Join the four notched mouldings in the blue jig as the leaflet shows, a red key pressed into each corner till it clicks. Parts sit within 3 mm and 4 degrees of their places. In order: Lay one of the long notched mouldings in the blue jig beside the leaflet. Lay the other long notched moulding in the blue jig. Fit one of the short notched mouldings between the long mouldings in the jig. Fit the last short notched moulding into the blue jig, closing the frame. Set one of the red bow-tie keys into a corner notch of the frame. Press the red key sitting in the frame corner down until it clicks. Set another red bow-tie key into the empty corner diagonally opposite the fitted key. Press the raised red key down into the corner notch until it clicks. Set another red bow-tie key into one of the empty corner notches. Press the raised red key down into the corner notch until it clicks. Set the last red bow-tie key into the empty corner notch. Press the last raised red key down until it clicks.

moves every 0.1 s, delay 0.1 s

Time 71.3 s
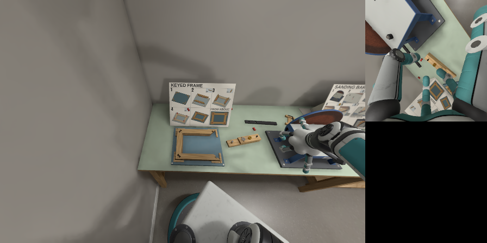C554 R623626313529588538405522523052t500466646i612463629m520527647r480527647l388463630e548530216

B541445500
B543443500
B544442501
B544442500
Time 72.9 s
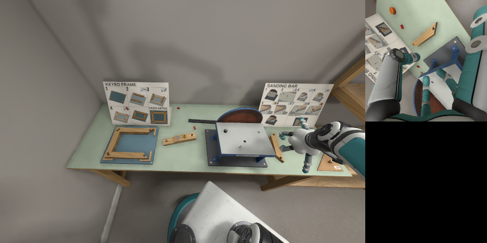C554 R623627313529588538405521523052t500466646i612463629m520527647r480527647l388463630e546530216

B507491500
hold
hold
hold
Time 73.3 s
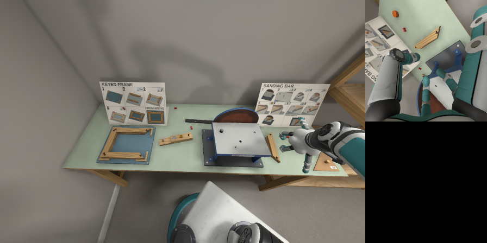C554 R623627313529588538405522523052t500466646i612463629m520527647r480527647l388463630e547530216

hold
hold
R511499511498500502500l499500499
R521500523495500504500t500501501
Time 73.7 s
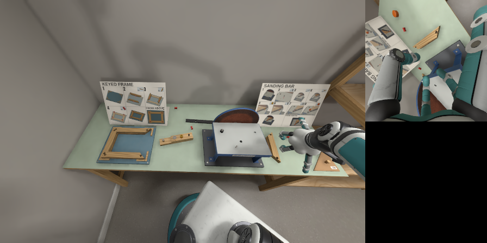C553 R625626315528589537405521523052t500466646i612463629m520527647r480527647l388464630e549529219

R527507530491500507500
R527515529490500508500t500501500
R521527523493500505500l498499498
R514538516497500502500
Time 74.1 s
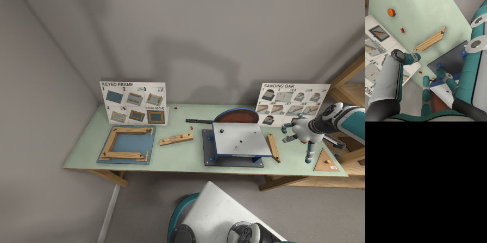C554 R635633326519595525403514520051t500467647i612463629m520527647r480527647l389464631e564531238

R509544510500500500500
R508545507
R506542505502500498500
R505538504
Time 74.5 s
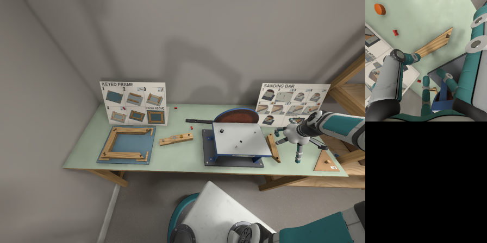C554 R638653330520595525403515520051t500467646i612463629m520527647r480527647l387463629e573535249

R503529503502500498500
R503520502
R501511500
R501504499
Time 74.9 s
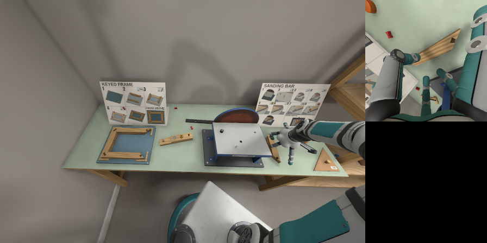C554 R640662331521594526403516520051t500467646i612463629m520527647r480527647l387463629e577538254

R500501499
hold
R500499499
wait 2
R503503502495500504500
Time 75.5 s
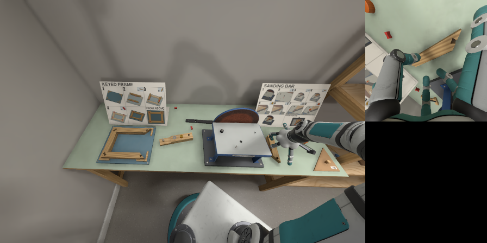C554 R640663332521594526403516520051t500467646i612463629m520527647r480527647l387463629e578538254

R505507506490500508500
R506512507488500510500
R505515506487500511500
R504519504487500510500
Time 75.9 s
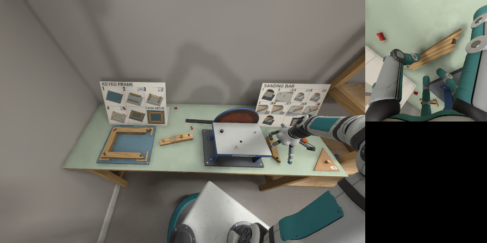C554 R641667334510599513402508519051t500467646i612463629m520527647r480527647l387463629e585545264

R503522502489500508500
R501520501494500505500
R500516500
R500510499
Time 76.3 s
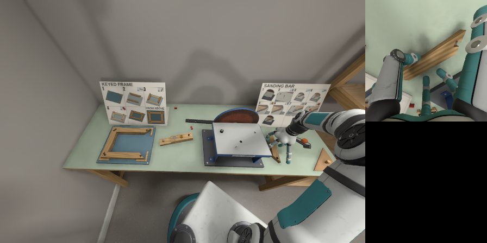C554 R642676335500600500402500518051t500467646i612463629m520527647r480527647l387463629e591552271

R500505499
R500502499
hold
hold
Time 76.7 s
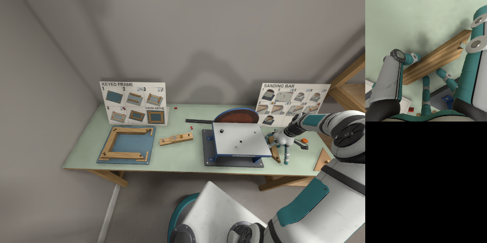C554 R642678335500600500402500518051t500467646i612463629m520527647r480527647l387463629e591553271

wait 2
Rt500503500m498497500r502497500
R501499498t500507500m496494500r504494500
Rt500509500m497495500
Rt500505500m497495500r503496500
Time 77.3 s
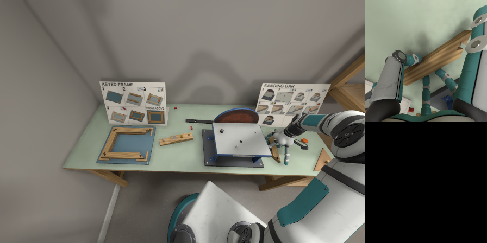C554 R642678334500600500402500518041t500473647i612463629m517523647r483524647l387463629e591553271

Rt500501500m499499500r501499500
R500499499t500505497i499501501m497495497r503495497l501501501
Rt500510495i495502504m494492495r505492495l504501504
Rt500514493i494502505m493489494r507489494l507502506
Rt500513494i494502505r506490495l508502507
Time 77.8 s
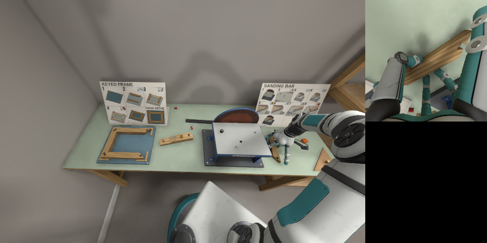C554 R642678334500600500402500518038t500474646i610464631m515523646r485523646l390464632e591553271

Ri494502505m495489495r505489495l506502505
Ri494502505l506502505
Ri494502504m496489495
Ri494502504
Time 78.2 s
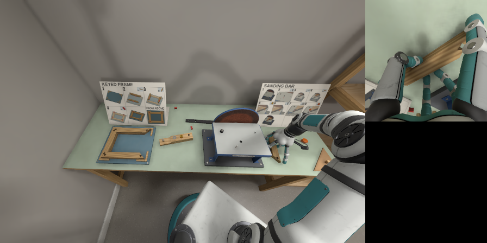C554 R642678334500600500402500518038t500474646i603467637m515523646r485523646l398466638e591553271

R499487499501500499500i494502504l502501501
R497467499503501498500i493502504m496488495r504488495
R493448498506501496500i493502504l501501501
R488439497511502492500i494502503l504501502
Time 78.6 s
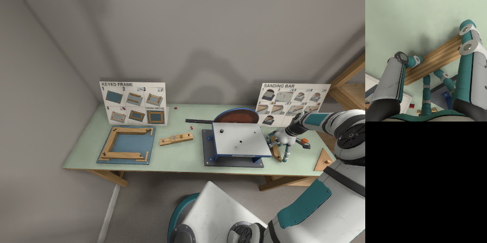C554 R641670334502600503402501519037t500474646i595469642m515523646r485523646l401468640e586546265

R485436498514504490500i495502502m497488495r503488495l504501502
R484435497516504490500l502500501
R484436498516504491500l503501502
R482438498515504492500
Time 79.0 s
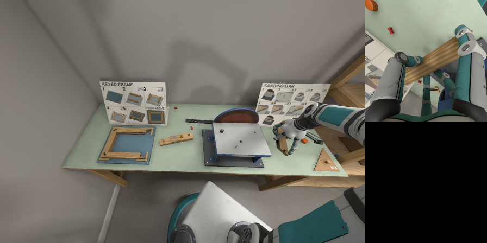C554 R635642335517596523404511525037t500474646i589471645m515523646r485523646l404468642e569533245

R477441498513503494500
R469445498511501497500l500501500
R459451500508499500500
R451458500505498502500
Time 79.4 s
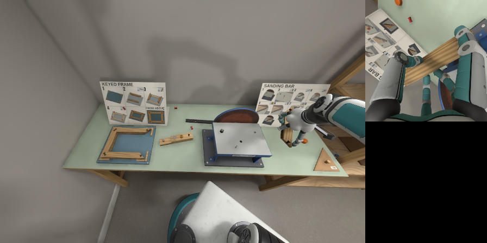C554 R624618335525588540406513531037t500474646i589471645m515523646r485523646l406470644e555529227

R446466500503497504500m498487495r502487495l501500500
R443472500502496505500
R440478500500494506500
R438482500498493506500l503500501
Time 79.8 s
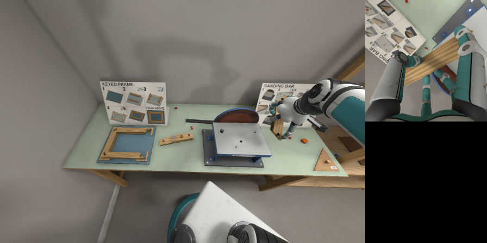C554 R600604336519587545404507527037t500474646i589471645m515523646r485523646l407470644e550530214

R438486501498493506500
R437489501497493506500
R436492501497492506500
R436493501498492506500t500512495m499487495r501487495l501501501
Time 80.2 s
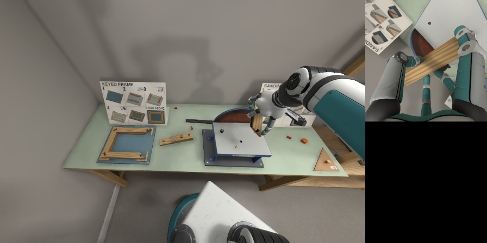C554 R573598337509590543402501518037t500474646i589471645m515523646r485523646l410470645e552530209

R437495501499492506500
R436497501500492506500
R436499501501492506500
R436500500503492506500
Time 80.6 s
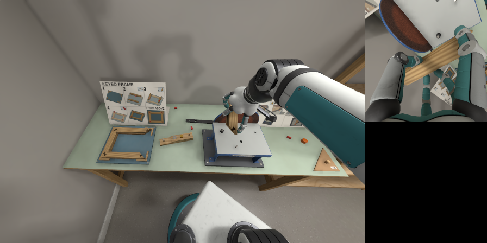C554 R545597337497590543400494507037t500474646i589471645m515522646r485522646l410471645e555530209

R436501500503493506500m500487495r500487495
R436502501502493506500
R436504502501493506500
R436506502500494507500
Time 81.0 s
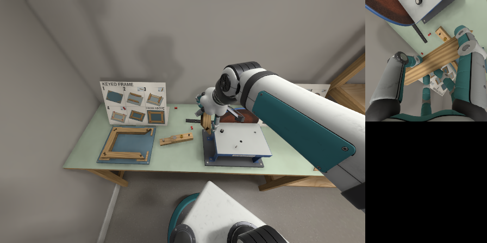C554 R517597338486588546401486496037t500474646i589471645m515522646r485522646l410471645e558530214

R436508501500494507500
R436510501499495506500m501487495r499487495
R436512501499496505500
R437516502498496505500
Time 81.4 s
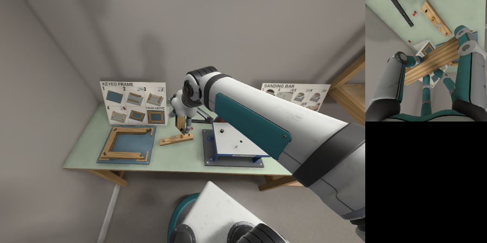C554 R490601339476587544403478490037t500473646i589471645m515522646r485522646l410471645e554529225

R439520501497496505500
R441525502496497504500
R444532502494499502500
R449540502492500499500t500513494m502487496r498487496
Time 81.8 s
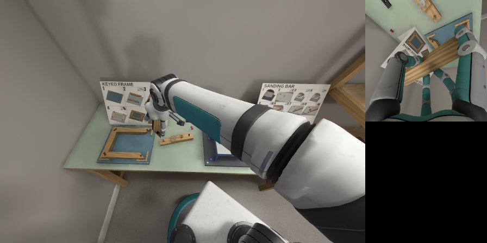C554 R464610339470587538405473487037t500473646i589471645m515522646r485522646l410471645e542531239

R458548501489501496500
R468555501487502493500
R476560502486503490500t500513494m500489496r500489496
R481562502485504489500
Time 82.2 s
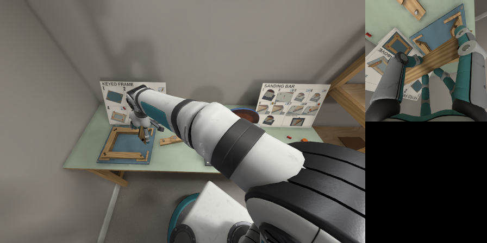C554 R447631340478595523402479494035t500474646i589471645m517519646r483519646l411471645e525540256

R484560501486504489500
R487555500488504490500
R490546500492503493500t500513494m499490496r501490496
R494535500495502496500
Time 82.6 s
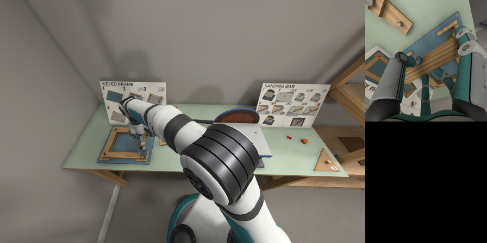C554 R441657340495600505400495502035t500474646i589471645m517519646r483519646l411471645e510556270

R497524500497501497500
R499516499498500498500
R500510499499499499500m498490496r502491496
R500505500
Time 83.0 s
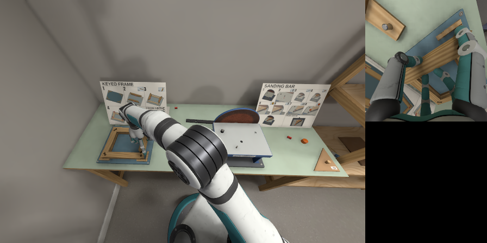C554 R440667339499600500400499504035t500474646i589471645m516519646r484519646l411471645e506562273

R500501500500500500500
hold
hold
Rm498491496r502492497
R501499500
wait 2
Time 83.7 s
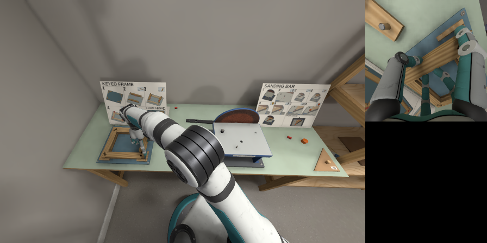C554 R440668340500600500400500503034t500474646i589471645m516519646r484519646l411471645e506562273

Rt500514493m497492496r503492496
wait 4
R502499500
hold
hold
hold
R502500499501500501500m496492496r503492497
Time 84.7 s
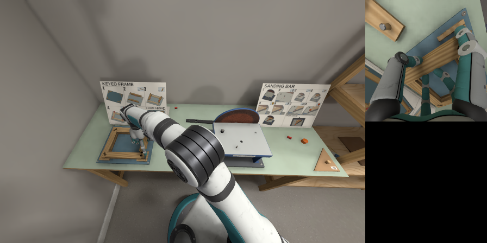C554 R440668340500600500400500503034t500474646i589471645m516519646r484519646l411471645e506562273

R503501498502500502500
R503504498502500502500
R501506499
R500508500
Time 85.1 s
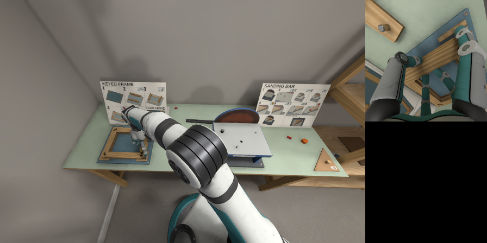C554 R440670340497600502400497503034t500475646i589471645m515520646r484520646l411471645e506561273

R500508500m497492497r504492497
R500506499
R499504499
R500504499
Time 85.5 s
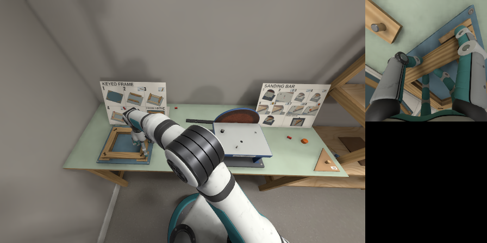C554 R440673340498600502400497503035t500475646i589471645m516520646r484520646l411471645e505563274

R501504500
R501503500
R501501499
hold
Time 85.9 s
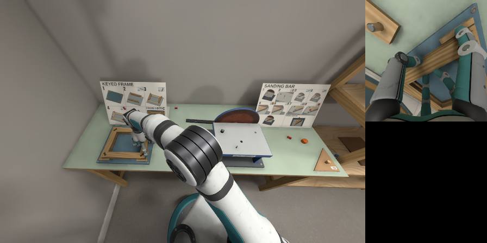C554 R440675340497600502400497503034t500475646i589471645m515520646r485520646l411471645e505563274

hold
hold
Rt500507497m498496498r502496498
Rt500501500m500500501r500499500
Rt500499500m501500500r499500500
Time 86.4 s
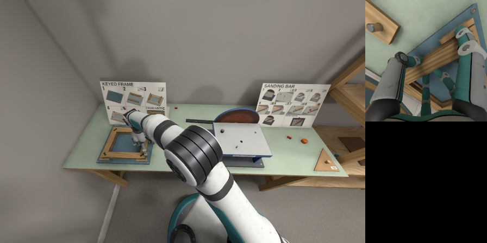C554 R440675340497600502400497503036t500473646i589471645m515521647r485521647l411471645e505563274

Rm501501500r499501500
Rt500499500r499501500
R501495500i502499499m502501500r499501500l498499499
R502477500502499502500t500495500i504499498m504504500r496505500l496499498
R504457499504498504500t500493500i514496493m504505500r496505500l487496492
R509442499507495505500t500495500i514495492l484495489
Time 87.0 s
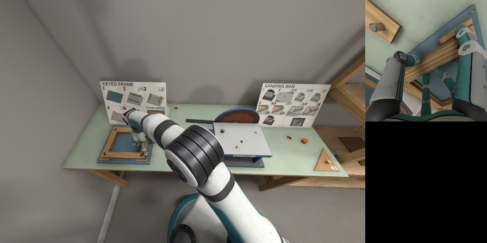C554 R440669340496600504400496502044t500470646i592470643m518523646r482524646l408470644e509558271

R512438499510492506500i515495490m501503500l485495489
R513436500512491507500i511496491l489496492
R513436499513490506500i508497493r500501500l493498495
R514436499514489505500l496499496
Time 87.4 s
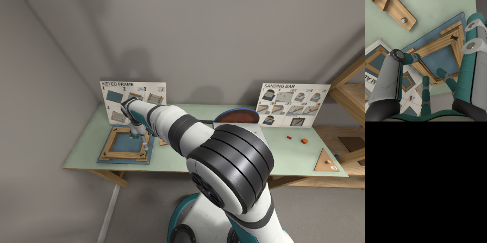C554 R444642340485597518401487489051t500466646i609464632m520527646r480527647l390464632e522542258

R514436500514489505500i503499498
R517437500514489504500l499499499
R521439501514490501500l498499498
R528442502512491499500
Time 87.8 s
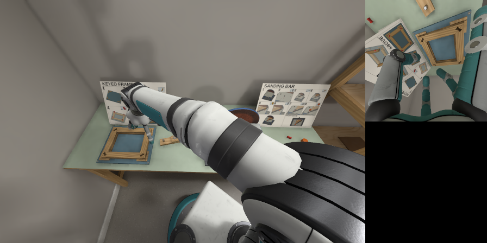C554 R450615341474590535406485470051t500466646i613463629m520527646r480527647l390464632e536533244

R535447502510492496500l498499498
R543453503509493494500
R549459504508494492500l499500499
R554465504506495490500
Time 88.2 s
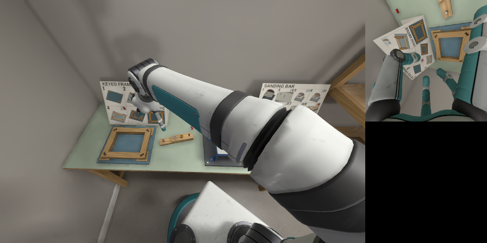C554 R466594343475586545410496457051t500466646i613463629m520527646r480528647l387463629e547530234

R557471504505497489500
R560477505504497489500
R562481506503498488500
R563485506502498487500
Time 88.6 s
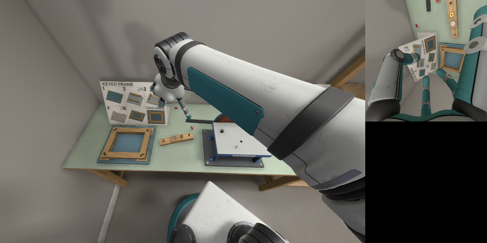C554 R491582345485585550413513452051t500466646i613463629m520527646r480528647l387463629e554529225

R563488505501499487500
R564492505501499487500
R564494506501500487500
R564496506500500487500
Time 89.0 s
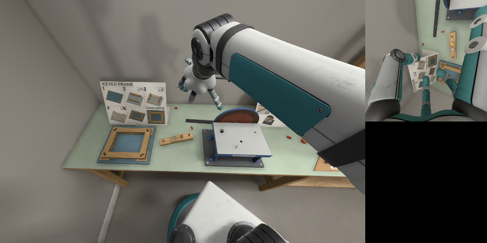C554 R518577347500586552418530450051t500466646i613463629m520527646r480528647l387463629e556529219

R564498506499500488500
R565500506498500488500
R565500506498500487500
R564500506497501488500
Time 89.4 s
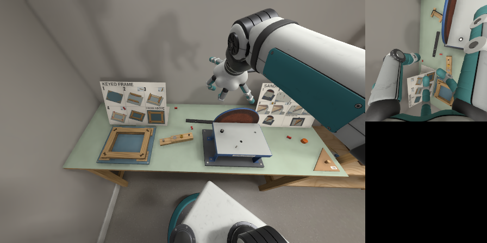C554 R546577350514585550425542449051t500466646i613463629m520527646r480528647l387463629e555529218

R564501506497501488500
R565502507496501488500
R565502507496501489500
R565502507495500490500
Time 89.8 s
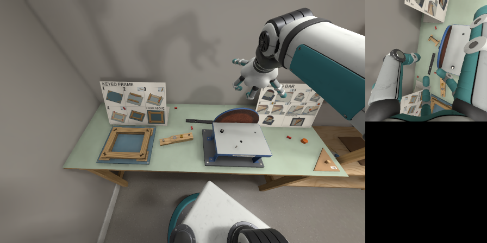C554 R574577352529584545433551447051t500466646i613463629m520527646r480528647l387463629e554529223

R565503506495500490500
R565504506495501490500
R565505506495501490500
R564508507494500491500
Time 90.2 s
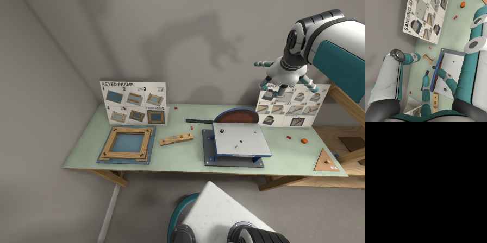C554 R601578355540583539440556442051t500466646i613463629m520527646r480528647l387463629e556529232

R562513506493500492500
R553527505492499494500
R542542504491497495500
R527554503489495497500
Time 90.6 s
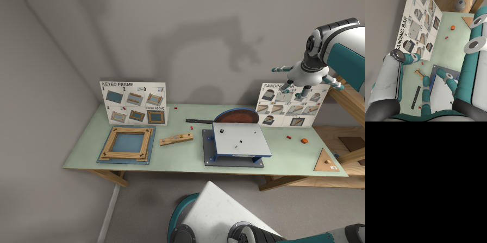C554 R625587357547583530447554435051t500466646i613463629m520527646r480528647l387463629e561532244

R515561502488495499500
R509564501487496502500
R507564500486498505500
R506563500485501507500
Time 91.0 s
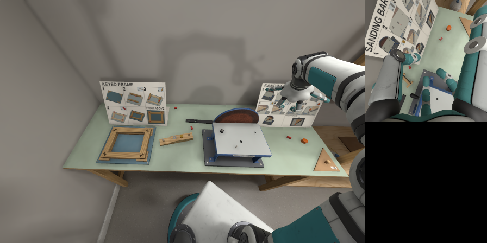C554 R632613358545588517451540422051t500466646i613463629m520527646r480528647l387463629e567536257

R504563500486502509500
R503563500486503509500
R502562500487503508500
R502559500489502507500
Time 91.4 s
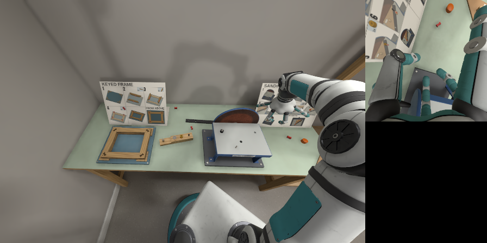C554 R633641358533594496445516418051t500466646i613463629m520527646r480528647l387463629e575548274

R502552499491502506500
R501540499494501504500
R500530499496501502500
R500520499498500501500
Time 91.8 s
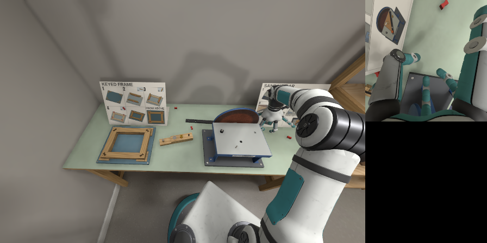C554 R634662357526595483442501418051t500466646i613463629m520527646r480528647l387463629e580559284

R500513499498500501500
R500507499499500501500
R500504499
hold
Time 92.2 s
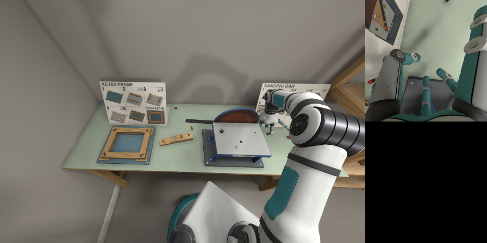C554 R634668357524595480442498419051t500466646i613463629m520527646r480528647l387463629e581561286

hold
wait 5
R499499498
hold
hold
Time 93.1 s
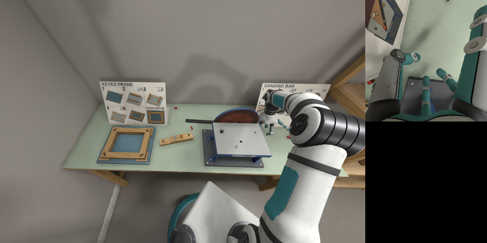C554 R633668357525595481442498419051t500466646i613463629m520527646r480528647l387463629e581561286

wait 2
R498499504t500503500m498498500r502497500
R496500510t500507500m496495500r504494500
R496502513500500501500t500509500m495492500r506492500
R496504513t500510500m494491500r507491500
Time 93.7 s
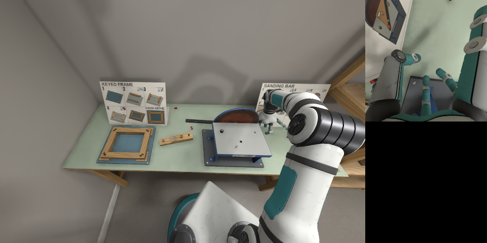C554 R632668360524595481442498419043t500471646i613463629m517524646r483524647l387463629e581564289

R497506510t500502499m499498499r502498499l501500501
R497506506t500506497i497501503m497495498r504495497l504501503
R498506503t500502500i500501500m499498500r501498500l500499500
R499505501i500500499m498498501r501497501l499500499
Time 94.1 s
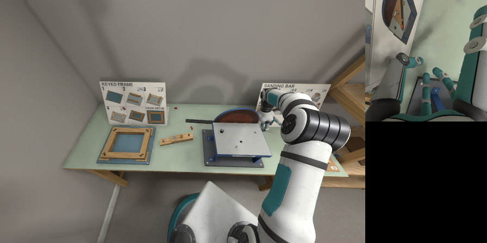C554 R631671364524595480442498419027t500479645i612463630m513518645r488517645l389464631e581567291

R500504499m500500501r499501501
R501503497t500504498i501499499m497497498r502497498l501501501
R502502493t500509496i499500500m495493496r505493496l506502505
R502500487t500511494i496501503m493491495r507491495l506502505
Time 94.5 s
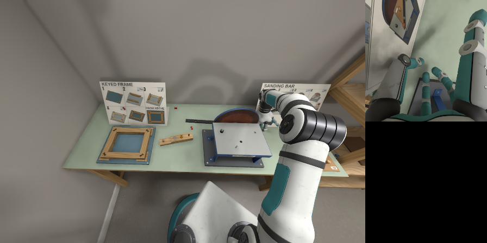C554 R631673365524595481442498419022t500482645i609464632m511516645r489515645l387463629e581567291

R503500482499500500500t500508496i494502505
R504500478498500500500i494502505l506502505
R505500477498501501500t500500501i494502505m499499500r501499500l506502505
R506500477t500490507i508498493m505507505r495508505l499501500
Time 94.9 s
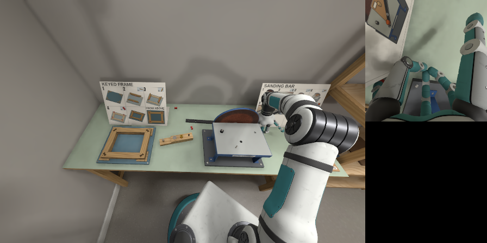C554 R632673357523595481442497419004t500491640i603466637m507508642r493508642l390463631e582563287

R507501477498500500500t500490506i507498494
R508500478498500500500l497500498
R510499480498501501500i504499496l498500498
R512499482498502501500i504499497m500501500l498500498
